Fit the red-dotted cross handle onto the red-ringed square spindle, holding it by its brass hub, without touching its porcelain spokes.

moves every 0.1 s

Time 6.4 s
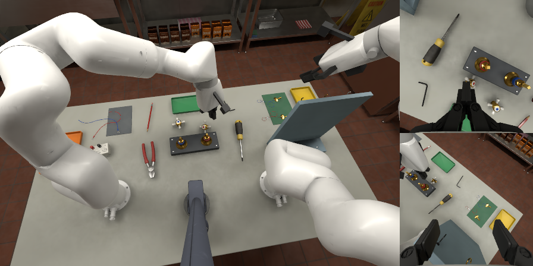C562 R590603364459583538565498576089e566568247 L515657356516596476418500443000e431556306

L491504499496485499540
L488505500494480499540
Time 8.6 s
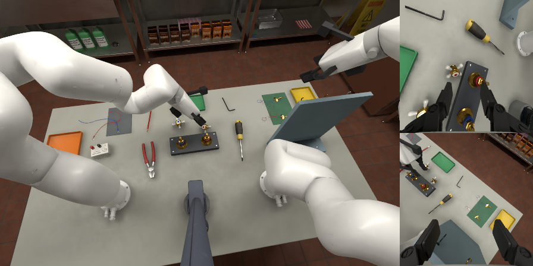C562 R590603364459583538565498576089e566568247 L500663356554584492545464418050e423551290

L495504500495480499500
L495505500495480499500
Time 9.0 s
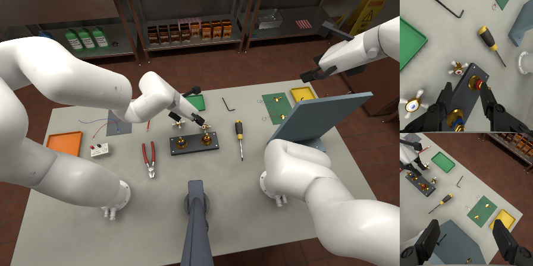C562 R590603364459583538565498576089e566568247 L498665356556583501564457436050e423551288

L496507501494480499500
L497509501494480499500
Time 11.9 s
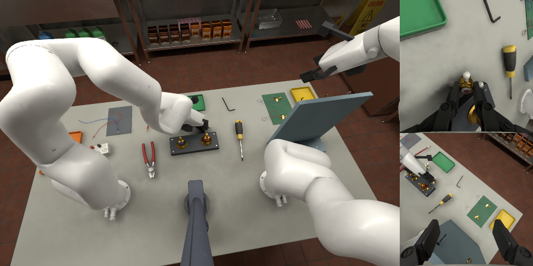C562 R590603364459583538565498576089e566568247 L505683359555583512582450473025e433557308

hold
hold
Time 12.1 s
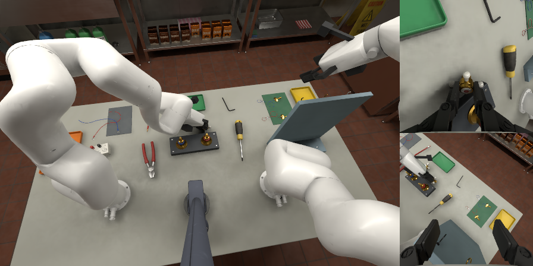C562 R590603364459583538565498576089e566568247 L505683359555583512582450473025e433557308

hold
hold
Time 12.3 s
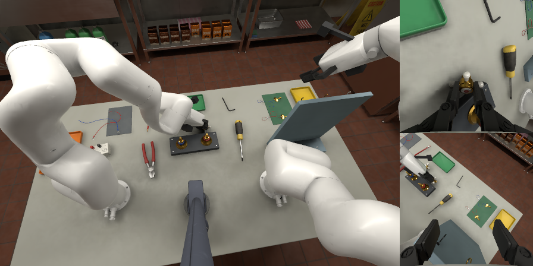C562 R590603364459583538565498576089e566568247 L505683359555583513582450473025e433557308

L500491501
L500481502
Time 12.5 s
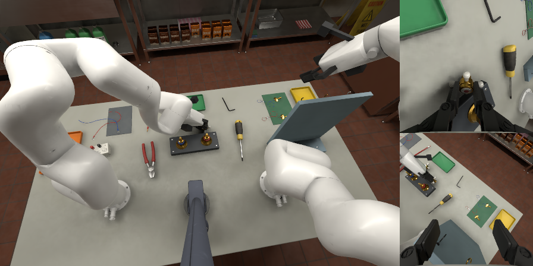C562 R590603364459583538565498576089e566568247 L505681359554583512582450474025e432557307

L501473502497496502500
L500475500493493505500
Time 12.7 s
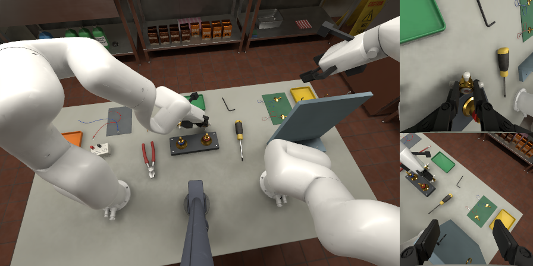C562 R590603364459583538565498576089e566568247 L505676359552585511584451477025e430555303

L500476499490489506500
L500476499488488507500
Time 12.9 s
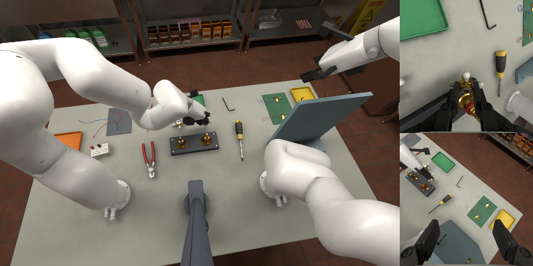C562 R590603364459583538565498576089e566568247 L505672359549587510587453484025e428553298

L499480497487487507500
L499480498487487508500
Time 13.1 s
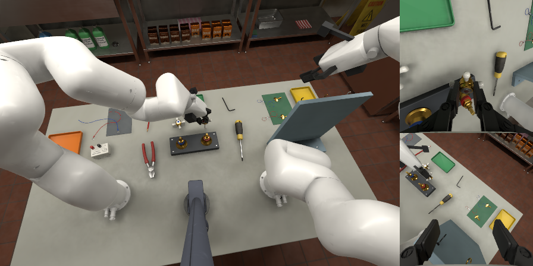C562 R590603364459583538565498576089e566568247 L505669358544590507590457496025e426552294

L500481498487487508500
L500482498487487508500
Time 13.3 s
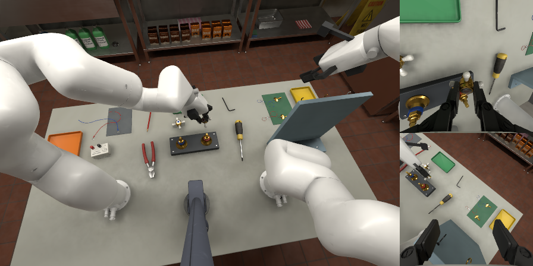C562 R590603364459583538565498576089e566568247 L505664358537593501592463510025e425552292

L500483498487486508500
L500482498487486508500
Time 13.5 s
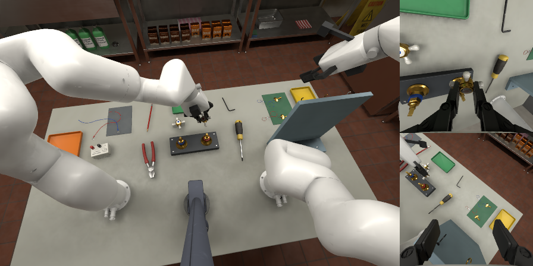C562 R590603364459583538565498576089e566568247 L505662357533594498593468519025e425552292

L501481496486487508500
L501482494486487508500
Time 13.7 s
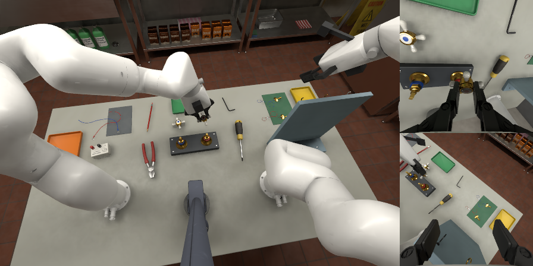C562 R590603364459583538565498576089e566568247 L505657356527596491592477532025e424552292

L501483491486487508500
L503484487487487508500
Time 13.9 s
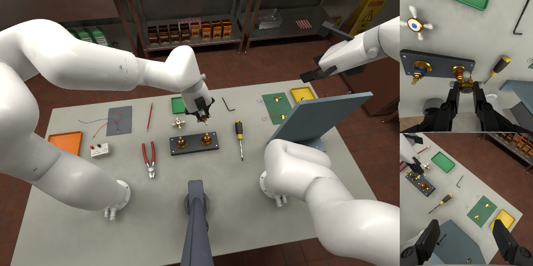C562 R590603364459583538565498576089e566568247 L505655355524596486590483540025e425552293

L505488483488487508500
L508494477488488507500
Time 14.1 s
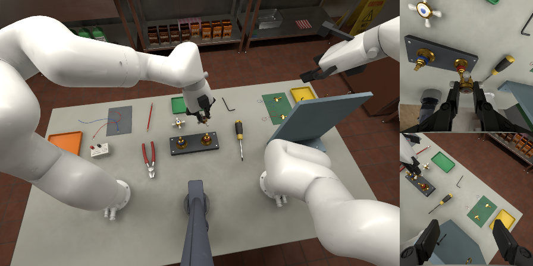C562 R590603364459583538565498576089e566568247 L506652351519596479586494551025e425552293

L508500475491492505500
L507502478495496502500
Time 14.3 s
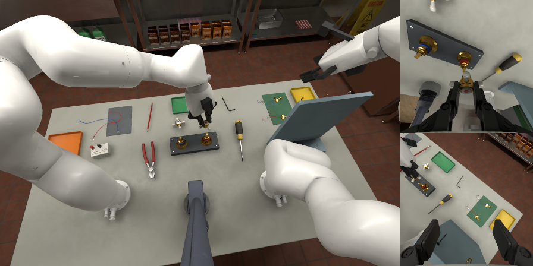C562 R590603364459583538565498576089e566568247 L507652346517595475583499555025e426552294

L506501484
L503501491
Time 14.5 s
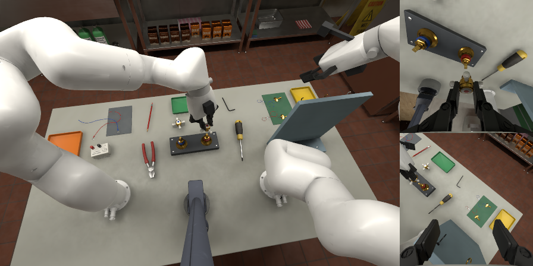C562 R590603364459583538565498576089e566568247 L508653343518595474583500556025e426552293

L501500496
hold
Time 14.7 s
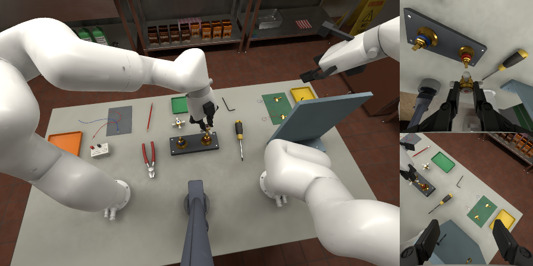C562 R590603364459583538565498576089e566568247 L508653342518595474583500556025e425552292

hold
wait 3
L500505500500500501500
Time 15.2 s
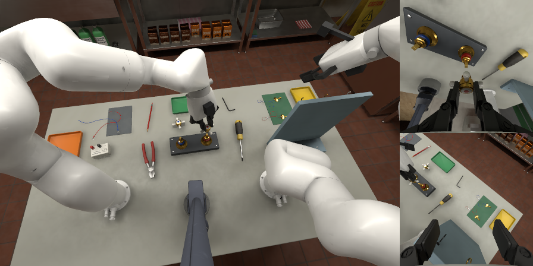C562 R590603364459583538565498576089e566568247 L508653342518595474583500556025e425552292

L500511500
L500514499500501501500
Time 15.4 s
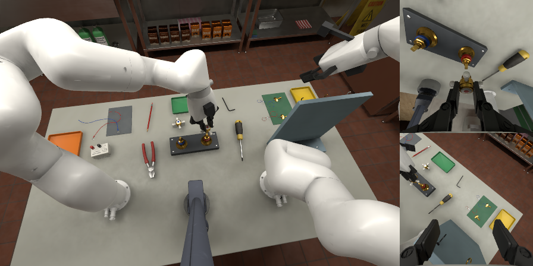C562 R590603364459583538565498576089e566568247 L508654342517595474583500556025e426552293

L500512500501501500500
L501509500
